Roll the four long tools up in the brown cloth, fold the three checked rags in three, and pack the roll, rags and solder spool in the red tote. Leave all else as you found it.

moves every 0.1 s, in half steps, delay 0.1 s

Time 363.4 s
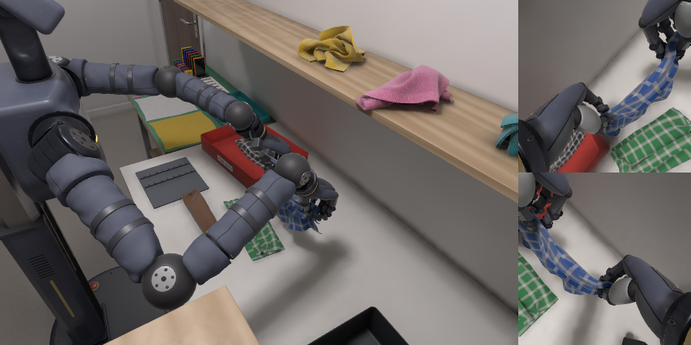C538 R534652404500600500576500565000t515540624i523552626m505553626r487547622l472549610e460629337 L513652443500600499404499472000t516465625i521450625m508450626r487453621l473451609e432605494

hold
hold
R500496500
hold
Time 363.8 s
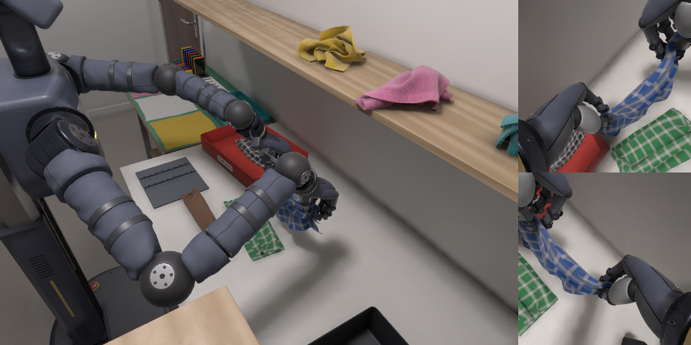C538 R534652404500600500576500565000t515540624i523552626m505553626r487547622l472549610e460628337 L513652443500600499404499472000t516465625i521450625m508450626r487453621l473451609e432604494

hold
L498498500
hold
hold
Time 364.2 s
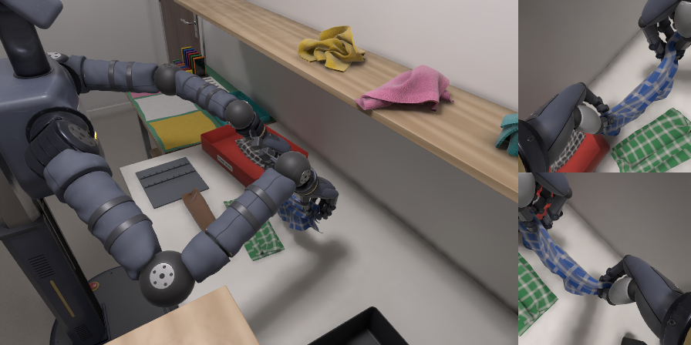C538 R534652404500600500576500565000t515540624i523552626m505553626r487547622l472549610e460628337 L513652443500600499404499472000t516465625i521450625m508450626r487453621l473451609e432604494

hold
hold
hold
hold
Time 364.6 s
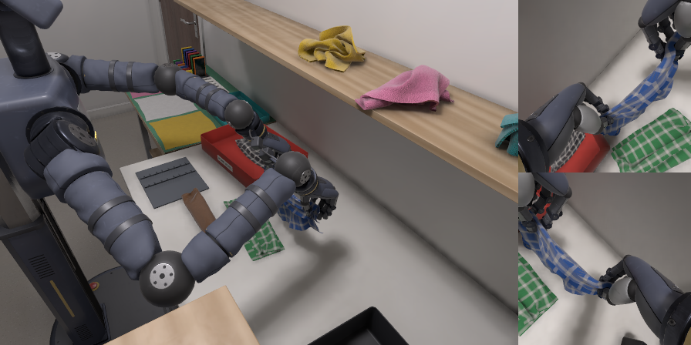C538 R534652404500600500576500565000t515540624i523552626m505553626r487547622l472549610e460628337 L513652443500600499404499472000t516465625i521450625m508450626r487453621l473451609e432604494

hold
hold
hold
hold
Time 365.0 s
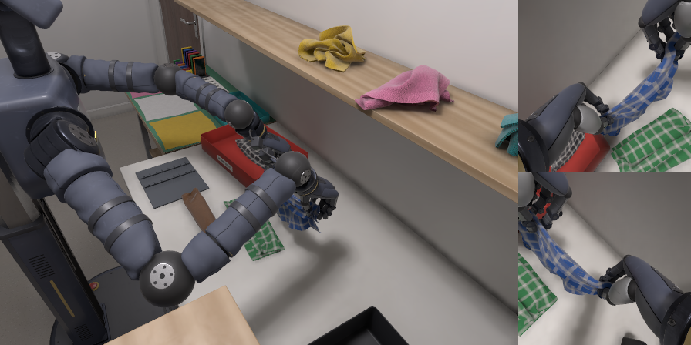C538 R534652404500600500576500565000t515540624i523552626m505553626r487547622l472549610e460628337 L513652443500600499404499472000t516465625i521450625m508450626r487453621l473451609e432604494

hold
R497486505502500498500 L495486505502500498500
R492472510503498493500 L490472512503498493500
R484458521504498489500 L484460521506498491500
R478454537508498486500 L476454533508498488500
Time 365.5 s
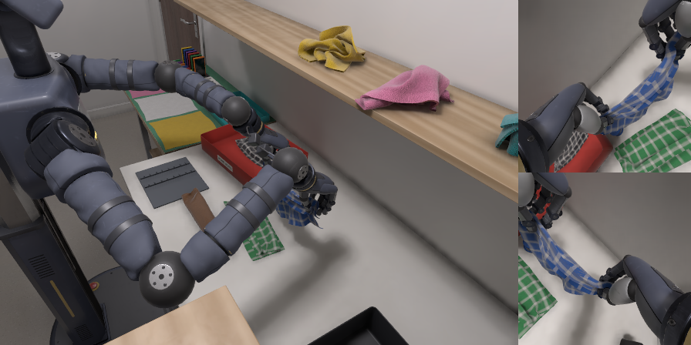C538 R533648406503600502575497566000t515540624i523552626m505553626r487547622l472549610e460627336 L512648444503600501404503472000t516465625i521450625m508450626r487453621l473451609e432603497

R476462555510498486500 L472462554508498486500
R473476572508496486500 L470474569507498484500
R474486580508496486500 L472486577508496486500e478488577
R477492582508496486500 L472492579508496488500e474488576
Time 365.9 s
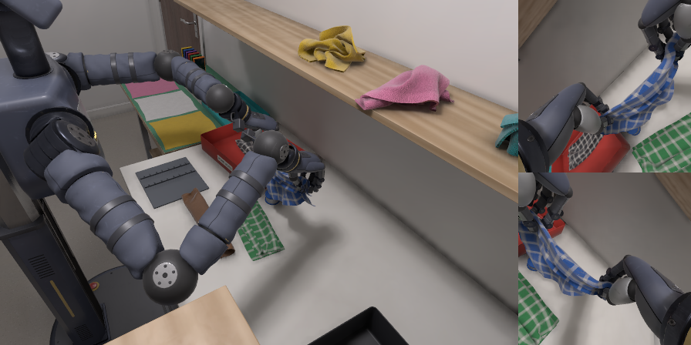C538 R528641419514599508573484567000t515540624i523552626m505553626r487547622l472549610e461629339 L506640457514599507406516471000t516465625i521450625m508450626r487453621l473451609e429599511

R479496581508496488500 L472496579508496490500e471496573
R479498581506496491500 L474498578506496491500e468500569
R481500583506496491500 L476500578506496491500e465500565
R483500583506496491500 L478502579507498493500e463498562
